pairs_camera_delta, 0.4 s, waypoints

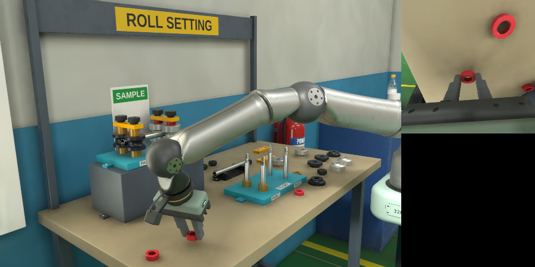R -19 227 823, 22 80 55, -89 -6 45, 29. Base. Camera 1272, -3 -98 -20

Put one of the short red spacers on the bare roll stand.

position x=+84 y=-92 z=+93 rotation rx=-0.4 ry=+4.3 rz=+0.9 grip=-28 | base forward=+0 left=+0 turn_left=+0.0
